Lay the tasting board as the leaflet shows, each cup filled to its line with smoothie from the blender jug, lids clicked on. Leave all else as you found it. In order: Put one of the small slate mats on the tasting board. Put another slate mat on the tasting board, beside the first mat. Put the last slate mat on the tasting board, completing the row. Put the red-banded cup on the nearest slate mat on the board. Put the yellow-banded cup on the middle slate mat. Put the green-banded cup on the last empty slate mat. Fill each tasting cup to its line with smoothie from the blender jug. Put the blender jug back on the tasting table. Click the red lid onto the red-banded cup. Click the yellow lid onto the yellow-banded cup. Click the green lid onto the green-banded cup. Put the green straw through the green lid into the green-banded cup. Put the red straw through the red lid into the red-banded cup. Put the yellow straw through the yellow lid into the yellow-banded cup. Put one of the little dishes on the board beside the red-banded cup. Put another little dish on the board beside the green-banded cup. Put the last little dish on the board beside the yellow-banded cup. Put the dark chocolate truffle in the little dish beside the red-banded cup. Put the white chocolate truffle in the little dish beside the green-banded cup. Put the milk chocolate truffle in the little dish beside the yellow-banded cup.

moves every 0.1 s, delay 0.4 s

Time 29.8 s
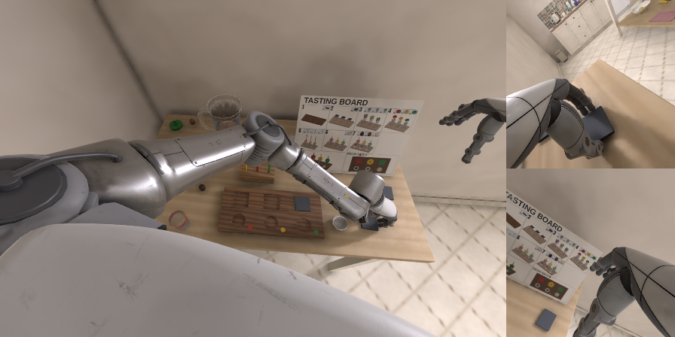C558 R630597335500600500516500599104t509490633i525612635m506613635r489613631e650578230 L607676306500600500402500518055t513484634i525413635m507413635r489457571e502591327 E521558

Lt503465491i499517497m500516496r500500497
Lt503464490i499520496m499518495r500500497
Lt503465490m499519495r500500497
Lt503465490r500499497
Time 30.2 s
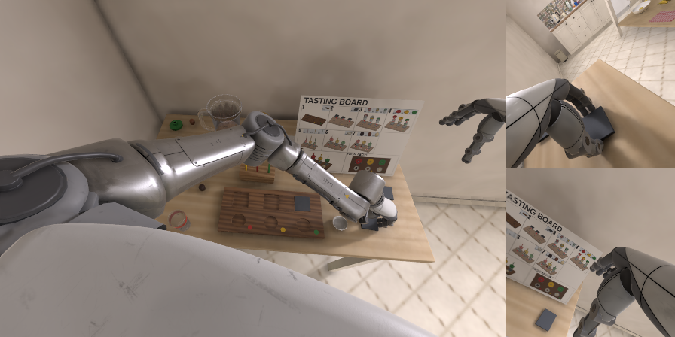C558 R630597335500600500516500599104t509490633i525612635m506613635r489613631e650578230 L607676306500600500402500518051t513482634i525414635m507414635r489456569e502591327 E521558

Lt502474493i498514498m500513497r500499497
Lt502473492m500512497r500499497
Lt502471491i499511498m500513496r500499497
Lt502470491i499512498m500514496
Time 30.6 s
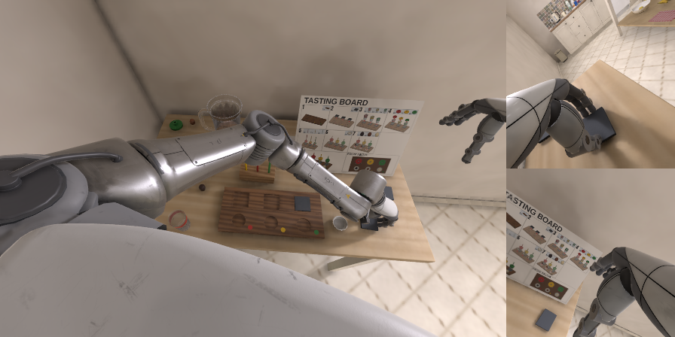C558 R630597335500600500516500599104t509490633i525612635m506613635r489613631e650578230 L607675306499600500402499518039t514475633i526421634m507420634r489456565e503590328 E521558

Lt502470491r500499499
Lt502470491r500499499
Lt502470490
Lt502470490
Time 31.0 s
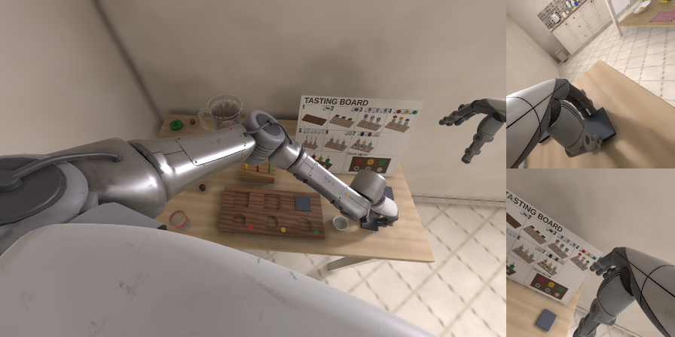C558 R631597335500600500516500599104t509490633i525612635m506613635r489613631e650578230 L607675306500600500402500517039t514476633i526422635m507419635r489455561e503590328 E521558

Lt502470490i498512497
Lt502470490
L498497500t502470490
L498485500t502470491
L490474501500500500500t502470490
L475468503500499500500t502470490
L460473506t502470490
L451481509500499500500t502470490e459492528
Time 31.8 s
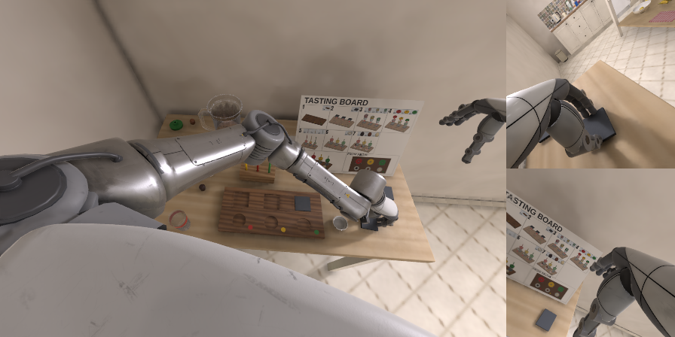C558 R631597335500600500516500599104t509490633i525612635m506613635r489613631e650578230 L607674306500600500402500517039t514476633i525422635m507419635r489453560e503590328 E521558

L446490510500498500500t502470490e454495525
L444494510499498501500t502470490e451498521
L444496510499498501500t502470490e450499517
L445495510t502470490
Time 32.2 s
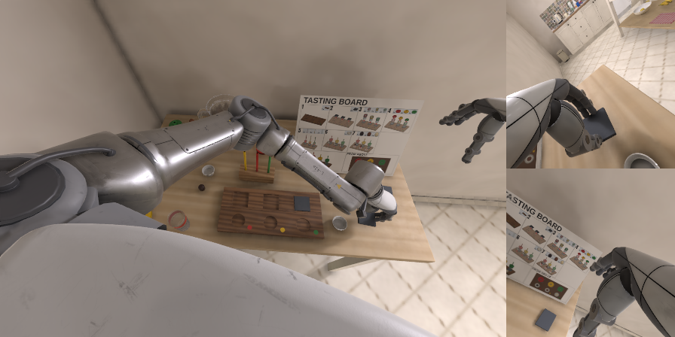C558 R630597335500600500516500599104t509490633i525612635m506613635r489613631e649578230 L598663307500600501401500516039t514475633i525422635m508418635r489453560e492586337 E521558

L444495510500498501500t502470490
L444495510t502470490
L444496510500498501500t502470490
L444496511499498501500t502470490
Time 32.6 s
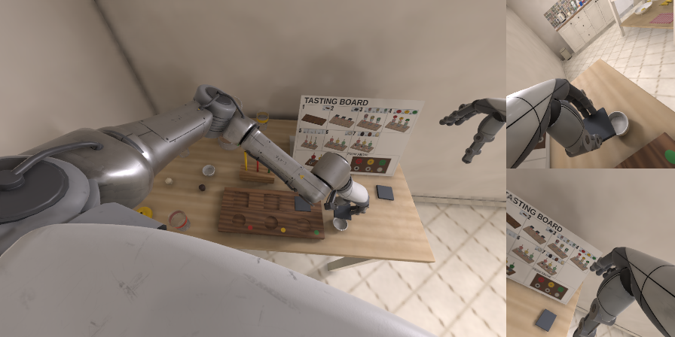C558 R631597335500600500516500599104t509490633i525612635m506613635r489613631e650578230 L576660311500600500401500513039t514475633i525422635m508418635r489453560e471586346 E521558

L444496511499498501500t502470490e448486502
L444497510500498501500t502470490e448484499
L447501509t502470490e450487495
L450508509500499500500t502470490e454490491
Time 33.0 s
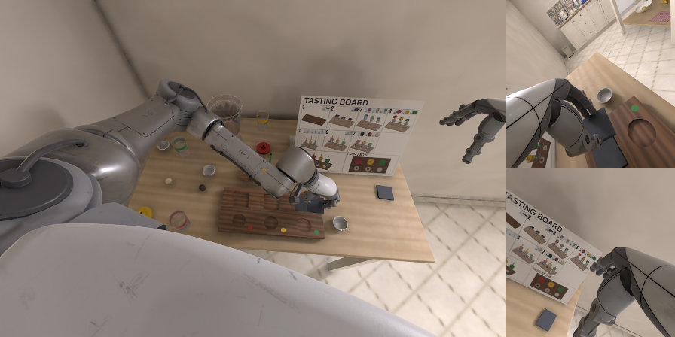C558 R631597335500600500516500599104t509490633i525612635m506613635r489613631e650578230 L553658316500600501401500510039t514475633i525422635m508418635r489453560e448585349 E521558

L461514507500499500500t502470490e465496490
L476518504t502470490
L488515501499499501500t502470490
L496507501t502470490
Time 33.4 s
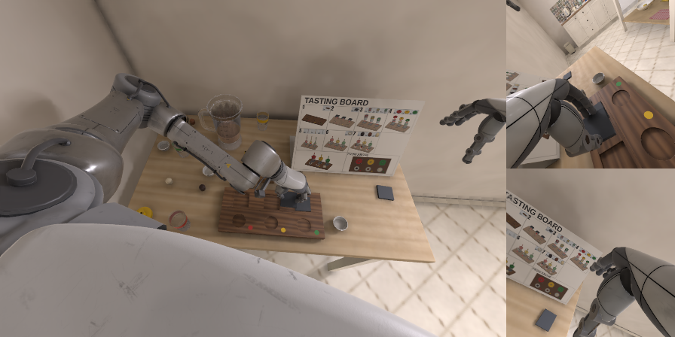C558 R631597335500600500516500599104t509490633i525612635m506613635r489613631e650578230 L530658320500600501400500508039t514475633i525422635m508418635r489453560e425580348 E521558

Lt502470490
L499499499t502470490
Lt502470490
L499502499503499497500t502470490
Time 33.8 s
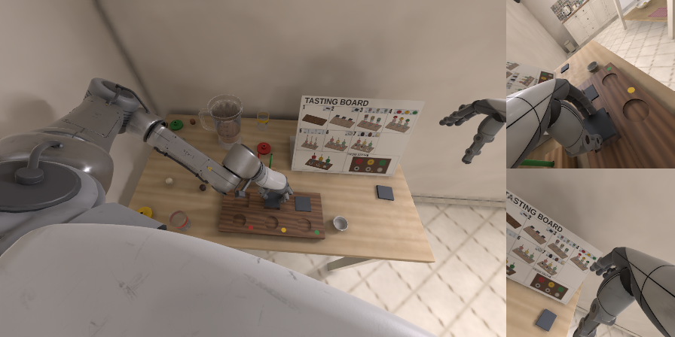C558 R631597335500600500516500599104t509490633i525612635m506613635r489613631e651578230 L519664323500600500400500506039t514475633i525422635m508418635r489453560e415581344 E521558

L500507499507496492500t502470490
L499509499507496491500t502470490
L498508499505498494500t502471490
L498505500t502471490
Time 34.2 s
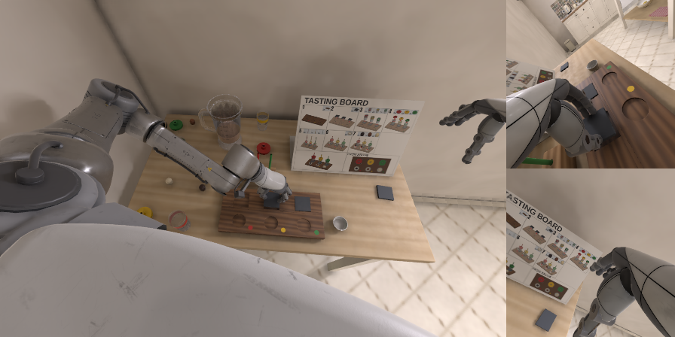C558 R631597335500600500516500599104t509490633i525612635m506613635r489613631e650578230 L519665323499600500400499506039t514475633i525422635m508418635r489453560e414581343 E521558

L499503499t502471490
L498501498t502471490
L496499496t502471490
L495498496t502471490
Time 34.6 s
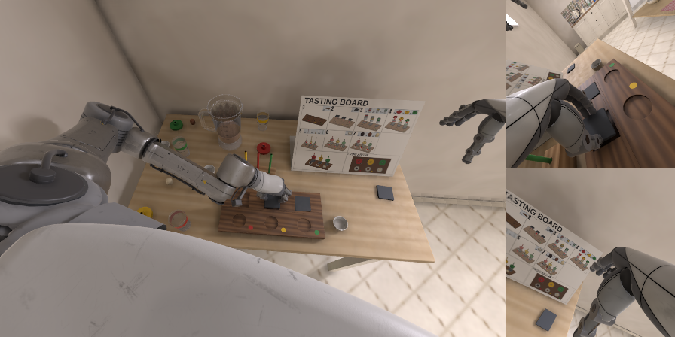C558 R631597335500600500516500599104t509490633i525612635m506613635r489613631e651578230 L519668323509599508400508502039t514475633i525422635m508418635r489453560e409591335 E521558

L496499497t502471490
L498500498498500502500t502471491
L499502499496500505500t502471491
L501502500494500506500t502472491
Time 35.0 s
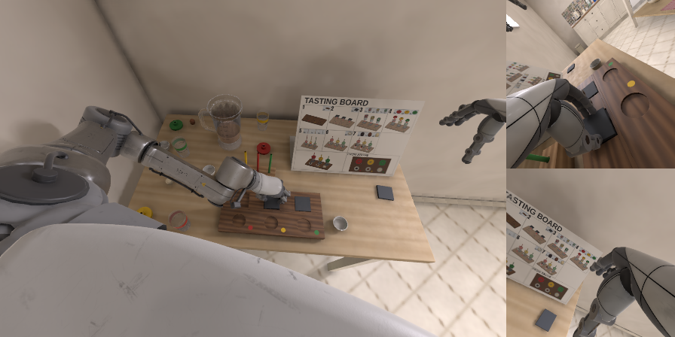C558 R631597335500600500516500599104t509490633i525612635m506613635r489613631e650578230 L518669322509599509400509502039t514475633i525422635m508418635r489453560e407592334 E521558

L501502500494500506500t502472491
L501501500496500505500t502471491
L500500500t502471491
Lt502471491
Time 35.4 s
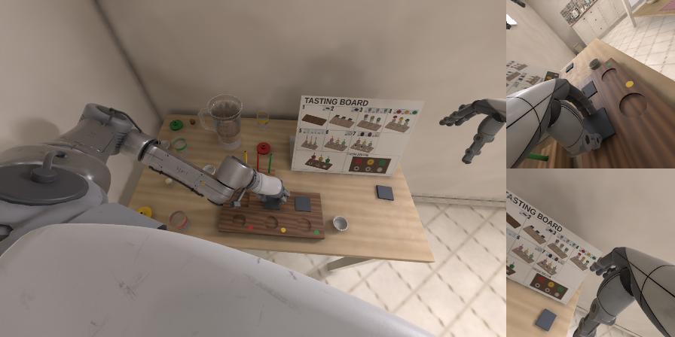C558 R631597335500600500516500599104t509490633i525612635m506613635r489613631e650578230 L518669322506600506400506502039t515474633i525421635m508418635r489453560e409591336 E521558

Lt502471490
Lt502471490
Lt502471490
Lt502471490
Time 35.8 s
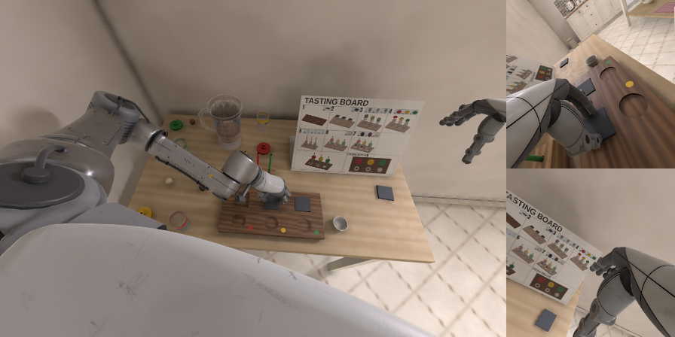C558 R631597335500600500516500599104t509490633i525612635m506613635r489613631e650578229 L518670322500600500400500502039t515474633i525421635m508418635r489453560e414587340 E521558

Lt502471490
Rr499489501 Lt502471490
Rr499455493 Lt502471490
Ri501500500r500438468 Lt502471490
Rr501449444 Lt502471490
Rr502478452 Lt502471490
Lt502471490
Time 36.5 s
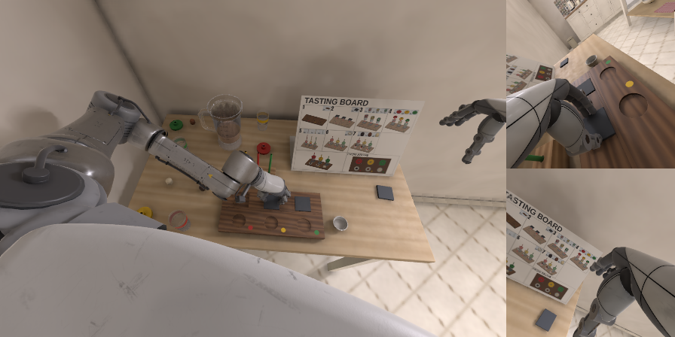C558 R631597335500600500516500599104t509490633i525612635m506613635r488610632e650578230 L519670322500600500400500502039t515474633i525421635m508418635r489453560e414587340 E521558

Rr500501492 Lt502471490
Rt500502501i500499500 Lt502472491
R499506499t501506501i500496501m500496500 Lt501477494i499510498m499512496r500500501
R499517499t501509501i500493501m500493500 Lt499493498i499500500m499503498r500502505
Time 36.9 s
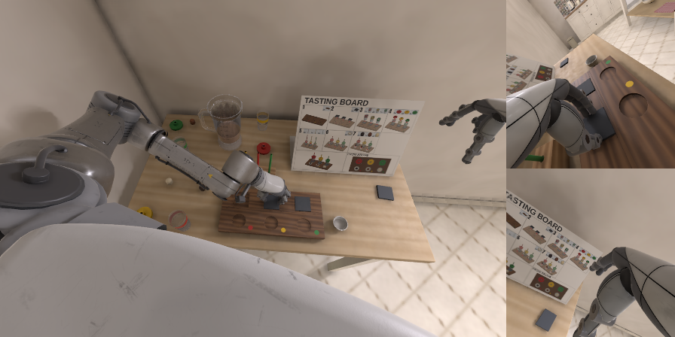C558 R631597335500600500516500599104t509490633i526612635m506613635r489543579e650578230 L519670322500600500400500502039t515474634i525421635m508418635r489453560e414587340 E521558

R500531499t502509500i500491500m500490500 Lt498511501i500490501m499493500r500501506
R500541499500501500500i500490500m500490500 Lt497516500i501487500m500490500r501503508
R500549499i500491499m500489500 Lt497518500i501488500m500490501r500502507
R500551499t501503499i500496500m500495500 Lt499508500i500495500m500495500
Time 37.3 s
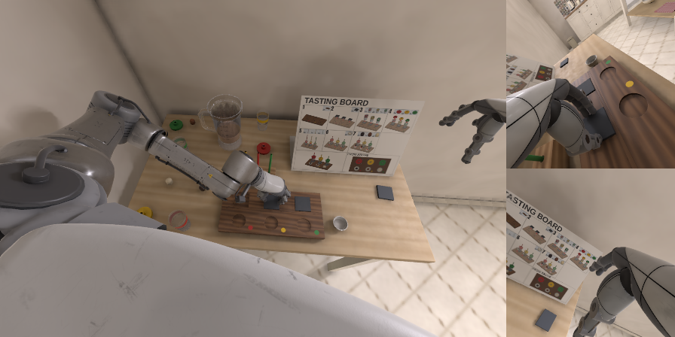C558 R631598335500600500516500599103t509492634i526610635m506612635r489544571e650579229 L519670322500600500400500502039t515474634i525421635m508418635r489453560e414587340 E521558

R499553499t501504500i500496500m500495500 Li500499500m500499500
R498552499t501505500
R498552498t500501500i500499500m500499500
R499552498t500508500i500496500m500496500r500500499
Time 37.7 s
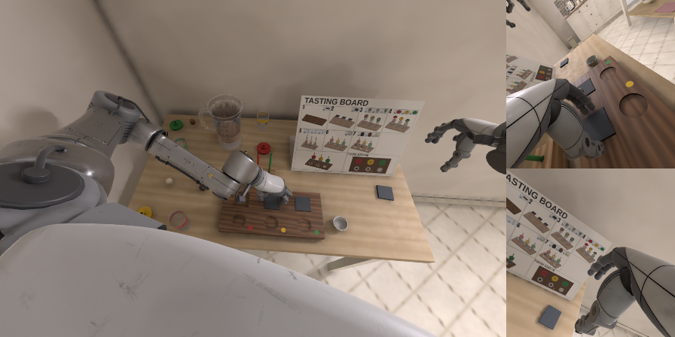C558 R631614335500600500517500598080t511502634i526597636m506598635r489544571e647587226 L519670322500600500400500502064t512489634i526408635m507408635r489457570e414587340 E521558

R499550499t500502500i500499500m501500500r501500500 L499492499
R499548499t500505500i500498500m500498500 L500481499
R499539499t500498500i500502500m500502500r500500501 L502468504
R499531499m500501500 L506458511
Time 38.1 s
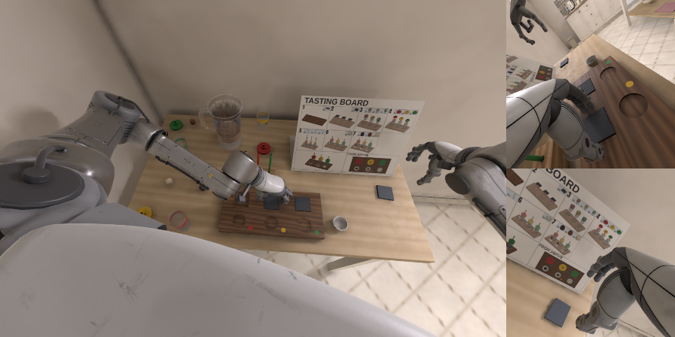C558 R631637335499600499517501599072t511506634i526594636m506594635r489544571e641598223 L519670322500600500400500502068t512491634i526407635m507407635r489457572e414587340 E521558

R499518499 L510454518
R499507499 L514455524e515451522
L513455527
L510455528
